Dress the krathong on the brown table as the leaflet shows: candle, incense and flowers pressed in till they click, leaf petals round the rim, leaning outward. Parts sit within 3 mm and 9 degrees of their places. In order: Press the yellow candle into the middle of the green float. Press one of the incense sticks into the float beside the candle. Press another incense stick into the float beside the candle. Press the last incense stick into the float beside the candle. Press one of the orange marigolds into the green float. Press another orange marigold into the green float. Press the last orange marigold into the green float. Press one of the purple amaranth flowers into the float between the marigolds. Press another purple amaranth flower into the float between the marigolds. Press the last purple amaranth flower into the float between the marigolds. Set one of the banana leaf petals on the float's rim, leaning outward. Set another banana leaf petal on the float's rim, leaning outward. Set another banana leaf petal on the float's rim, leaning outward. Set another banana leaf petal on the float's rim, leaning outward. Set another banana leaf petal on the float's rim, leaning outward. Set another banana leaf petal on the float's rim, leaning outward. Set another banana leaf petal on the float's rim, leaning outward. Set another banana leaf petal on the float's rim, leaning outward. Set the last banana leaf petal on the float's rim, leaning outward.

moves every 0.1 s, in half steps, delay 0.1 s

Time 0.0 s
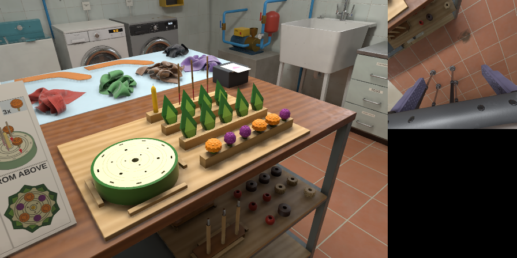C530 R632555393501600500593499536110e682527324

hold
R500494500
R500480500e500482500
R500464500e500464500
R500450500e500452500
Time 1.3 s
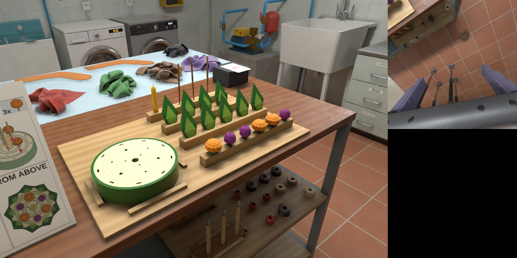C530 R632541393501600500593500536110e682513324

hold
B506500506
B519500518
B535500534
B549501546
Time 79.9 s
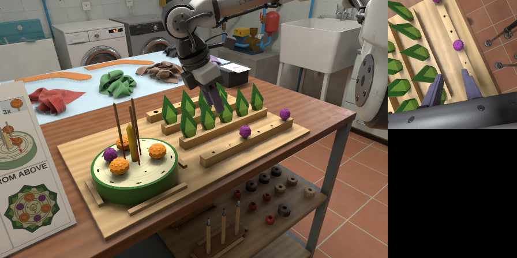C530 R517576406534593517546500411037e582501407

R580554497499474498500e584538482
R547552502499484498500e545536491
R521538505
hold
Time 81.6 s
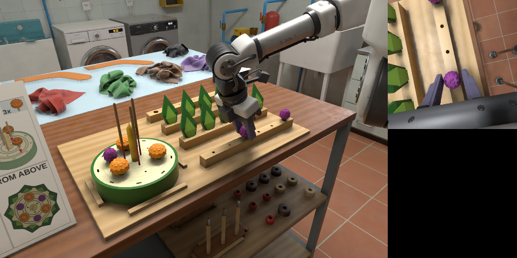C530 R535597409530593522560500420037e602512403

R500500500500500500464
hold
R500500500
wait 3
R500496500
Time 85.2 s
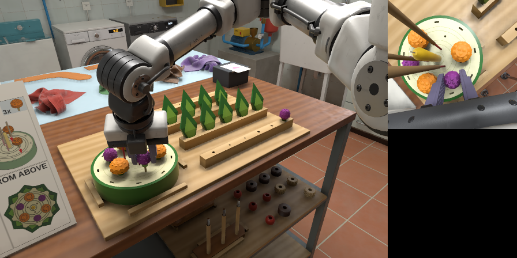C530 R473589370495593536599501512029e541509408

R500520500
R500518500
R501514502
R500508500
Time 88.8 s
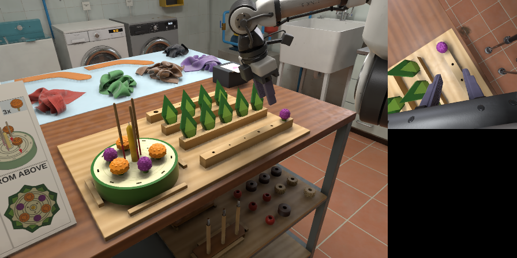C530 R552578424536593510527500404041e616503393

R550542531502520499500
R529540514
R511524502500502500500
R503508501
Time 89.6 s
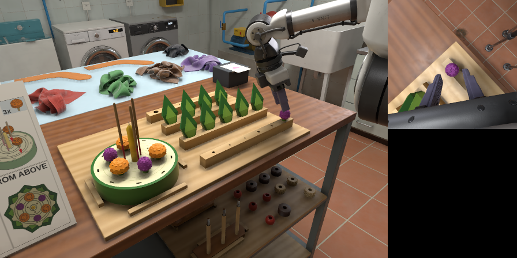C530 R564588432537593504512500401041e621509391

R514538503
R516540502
R513532501
R508520502502500499500
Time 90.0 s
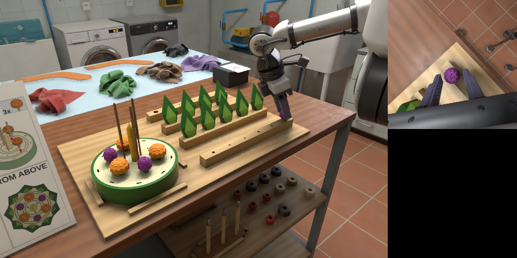C530 R567595432537593504512499401041e622512391

hold
R502504499
hold
hold
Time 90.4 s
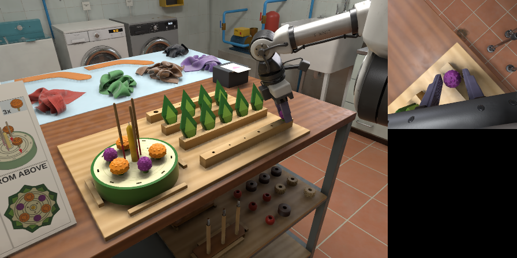C530 R568597432538592505512500401041e622514391

R500498500500500500460
hold
R500500500
hold
hold
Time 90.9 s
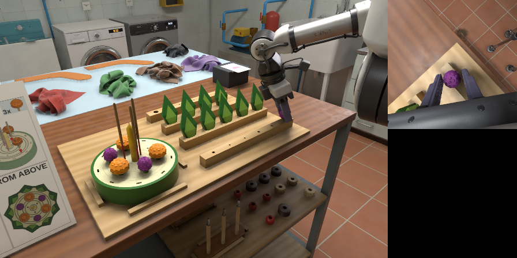C530 R568597432538592505512500401031e622514391

hold
R500496500
R500476500
R497454499500502500500
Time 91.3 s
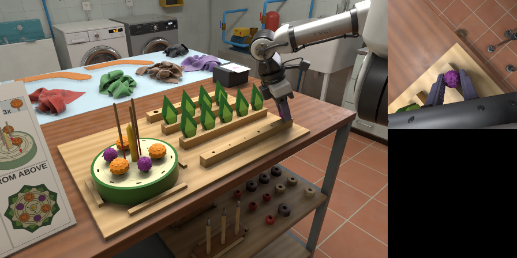C530 R568596432538592505512500401029e622513391

R486438493500510500500
R468436485498520501500
R438444472498532501500
R408456460500542500500
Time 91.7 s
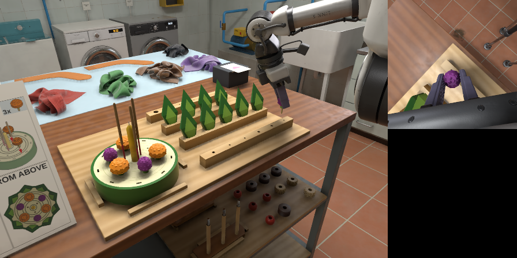C530 R563584430538593501502500400029e621508390

R390468451500548500500
R386476449500550500500e421504548
R386482449500552500500
R386486449500554500500
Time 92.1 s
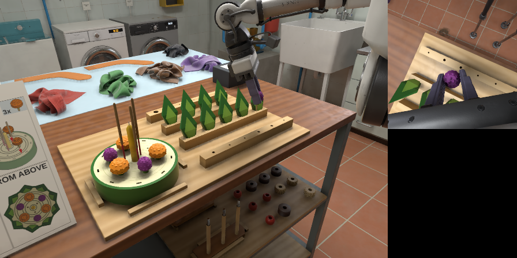C530 R541577420536593489468501405029e607506399

R384488450498554501500
R384490450498554501500
R384492450500554500500
R384494450500554500500
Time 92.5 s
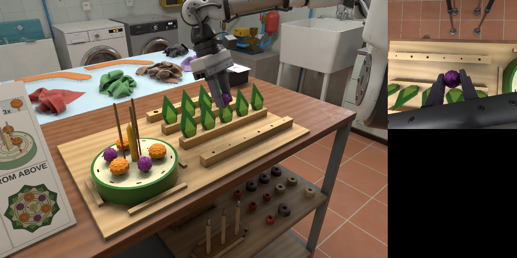C530 R517575410529592475435501424029e590507407

R383498451501552502500
R383500451501552502500
R383504451500552500500
R384508453500550500500
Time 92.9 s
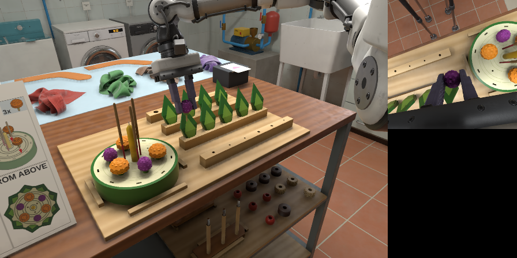C530 R493575400519593467411501454029e573507410

R394520458501546502500
R411532464501540502500
R445542479501528502500
R476544492501516502500
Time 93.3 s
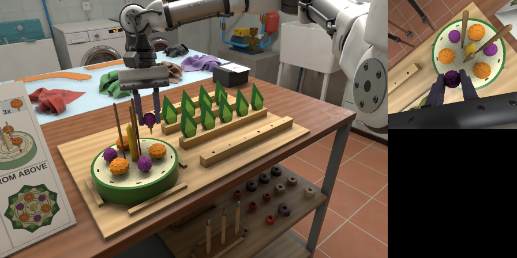C530 R473579391508593463401502483029e558509411

R496530501501508502500
hold
hold
R500500500
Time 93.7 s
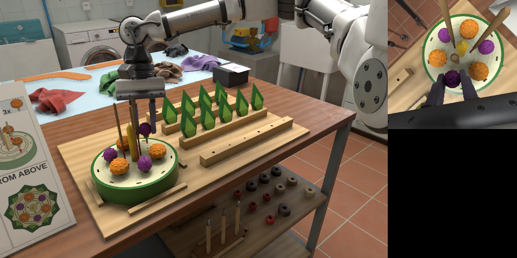C530 R471584391505593464401501488029e557511411

R500502500
R500508500
R500514500
R500518500
R500518500
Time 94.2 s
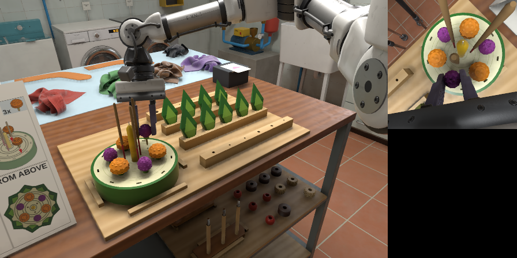C530 R471586391505593464401501488029e556512411

R500518500
R500520500
R500522500
R498522501
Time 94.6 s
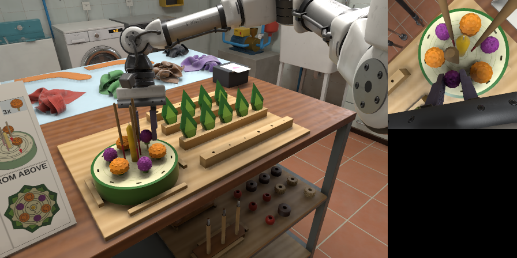C530 R471590391505593464401501488029e556514412

R498518501
R500514500
hold
hold
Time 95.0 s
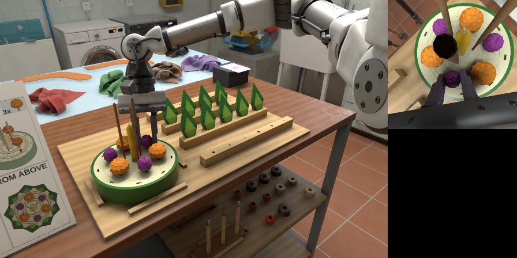C530 R471593391505593463401501488029e556516412

R500508500500500500514
R500508500500500500508
hold
hold
R499488503
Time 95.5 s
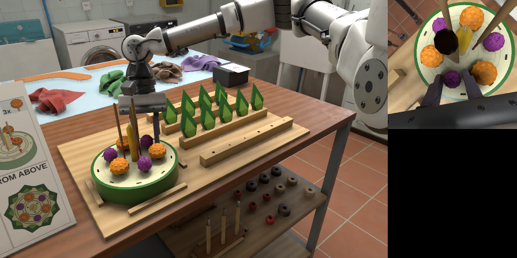C530 R471594391506593463401501488043e555516412

R498468511
R498454518501494502500
R500454522499480503500
R506460520499462506500
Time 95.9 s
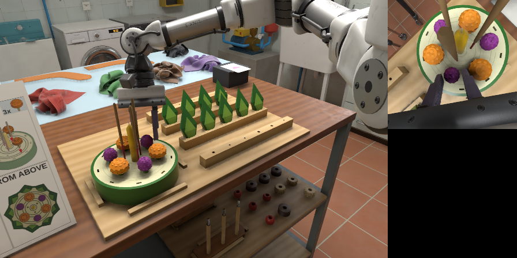C530 R471589393506593463401501487037e556514411

R507464522497446509500
R511468524497434509500
R515472526494430509500
R517478525494430509500
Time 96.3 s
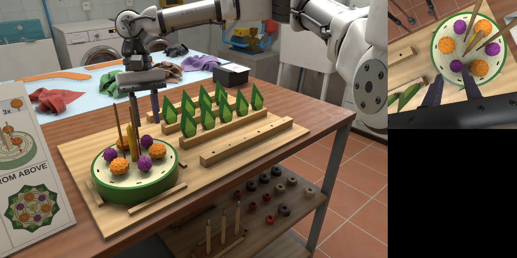C530 R472581397513593465412495453037e554513411

R517480525493432507500
R518482524492430506500
R518484527492430506500e485490496
R520484525489430505500e484480494
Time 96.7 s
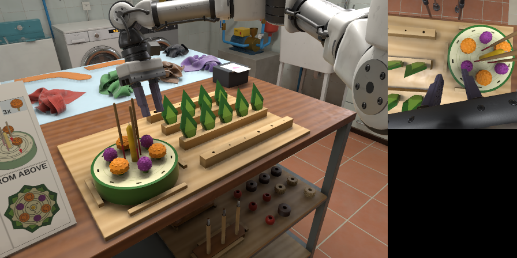C530 R476576403525592470446487417037e551514411

R520484525489430502500e486468490
R520486525489430502500e483466490
R519488528488430501500e487478492
R522492529490430499500e490478492
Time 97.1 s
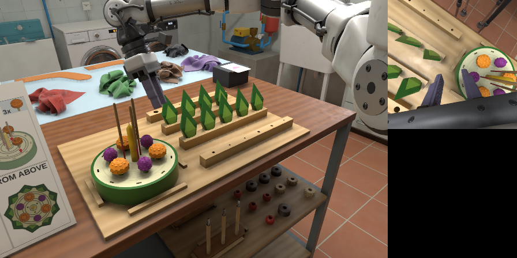C530 R480573408536591478493479402037e547508409

R525496529491430497500e492472491
R527504525491434497500e497480495
R526514521492440496500
R526524514495454496500
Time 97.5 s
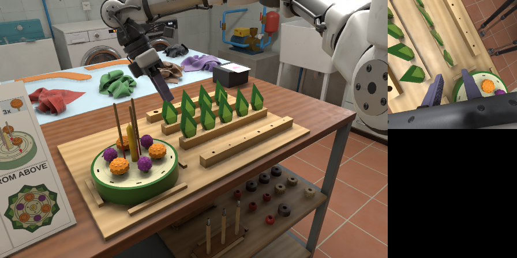C530 R484572414546589491539471413037e546504408

R521530505496474498500
R514526500499490498500
R507514500
R503504501500500500500
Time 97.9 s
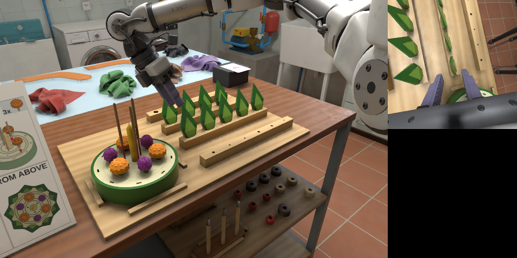C530 R489577416548588499557468424037e548505409

R500500500
hold
R504508499500502500487
R514524500499502503500
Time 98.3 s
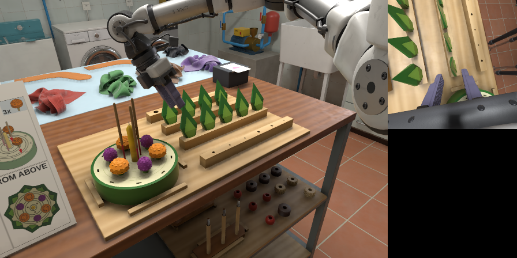C530 R489578416548588499557468425037e549506409

R523540499499502503500
R526550499
R524546500
R519534499
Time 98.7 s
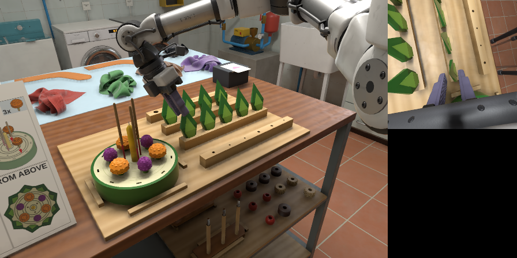C530 R493585416547588499557468424024e552508410

R510520501
hold
R500502500
hold
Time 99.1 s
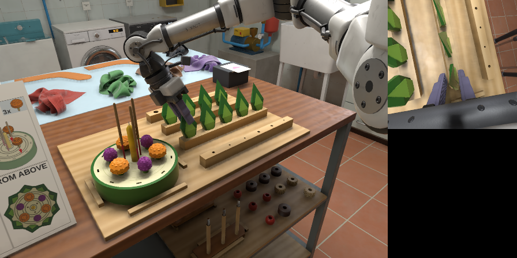C530 R496590416547588498557468424024e554511411

hold
R500498500500500500477
hold
R500500500
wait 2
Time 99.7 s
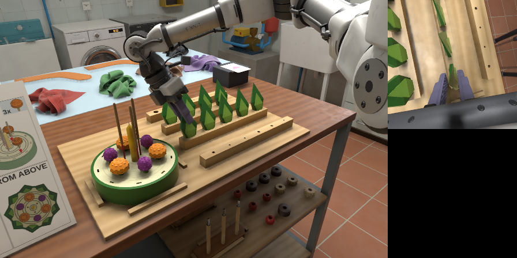C530 R496590416547588498557468424014e554511411

hold
R500488500
R500468500
R494446499500494500500
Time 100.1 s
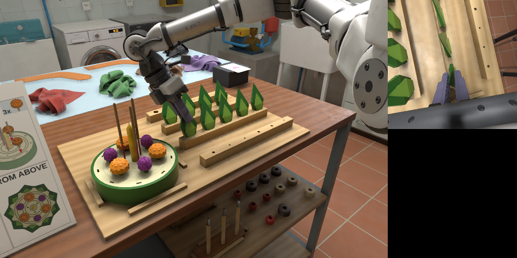C530 R496588416547588498557468424011e554510411

R484430494500480500500
R464426486500466500500
R438432476500454500500
R417442467502446499500
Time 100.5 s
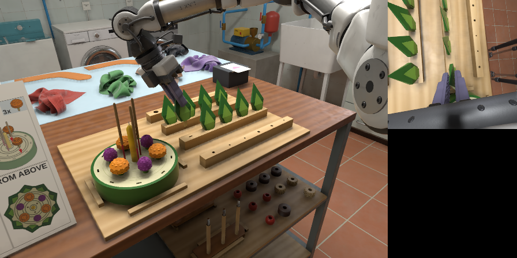C530 R491574414546588507569469435011e553503409

R408452460502444499500
R408460456502444499500
R408464453500446500500
R408468446500446500500
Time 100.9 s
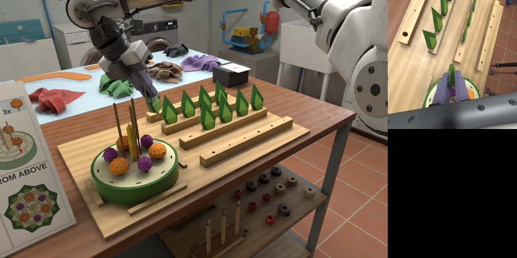C530 R472565405541588525589468467011e538499404

R408474439501446502500
R414484430501446502500
R421492423501448502500
R432506413502448499500
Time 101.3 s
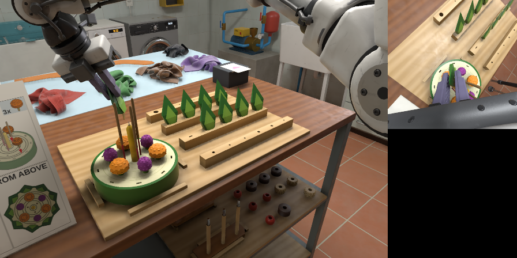C530 R453560392528588539595468502011e524497397

R444522405500450500500
R461544410500456500500
R480566427501464502500
R492572452501476502500
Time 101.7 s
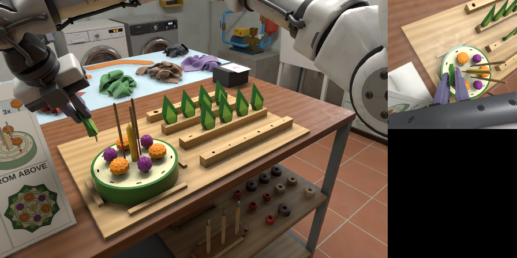C530 R443566374514587547588468534011e513498391

R498560479498488501500
R501540494
hold
R500504500500500500500
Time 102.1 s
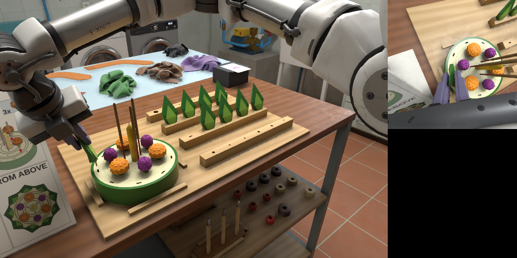C530 R443577369510588547585468541011e510504391

hold
hold
R501506502503500501500
R501510502507498503500
R500514500
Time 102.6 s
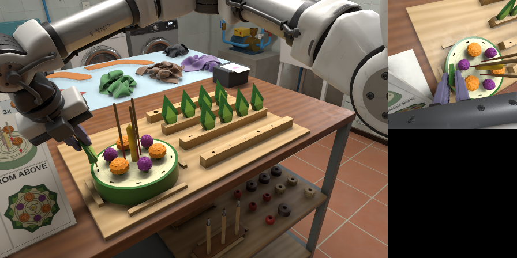C530 R443577369510587548586468541011e510504391

R500514500503500501500
R500514500
R498512501
R500510500
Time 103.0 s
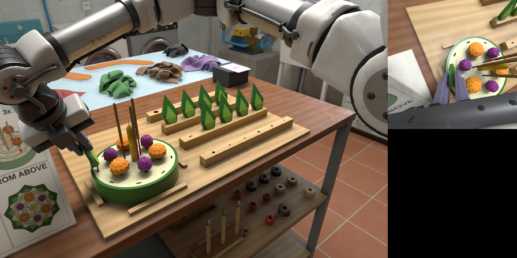C530 R443580369509586550586468541011e509505390

R500510500
hold
hold
R499502503
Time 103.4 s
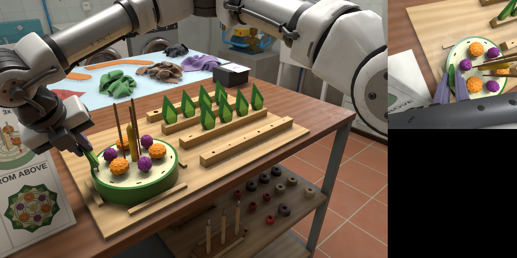C530 R443581369509586551585467540011e508505390

R501492502
R501476502
R500466500
R500480500
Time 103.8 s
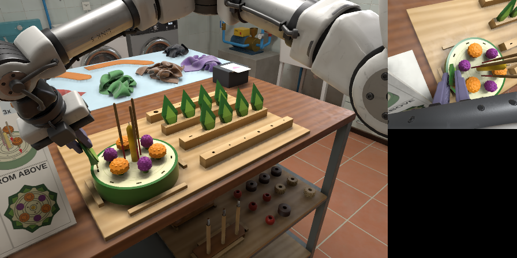C530 R443578370508586550586468541011e509504390

R500502500
R500510500
hold
hold
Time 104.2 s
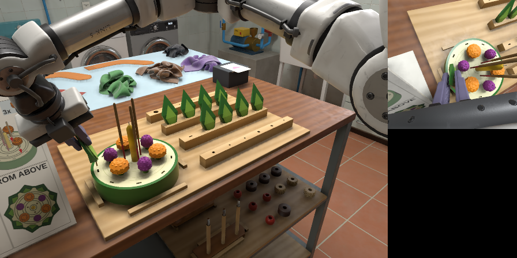C530 R443577370509586550586468541011e510503390

hold
R500508500
R500516500
R500520500
R500518500
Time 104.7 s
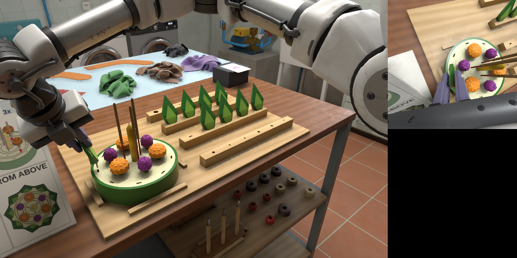C530 R443579370509586550586468541011e509504390

R500516500
R500512500
hold
hold
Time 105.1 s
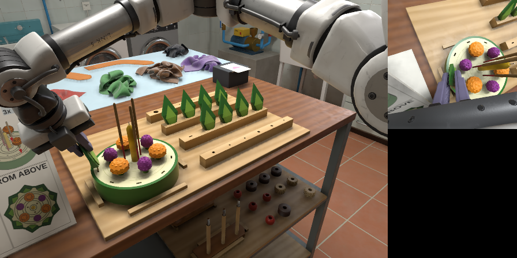C530 R443581369509586551586467540011e509505390

R501502502
R501492502
R501476502
R500466500
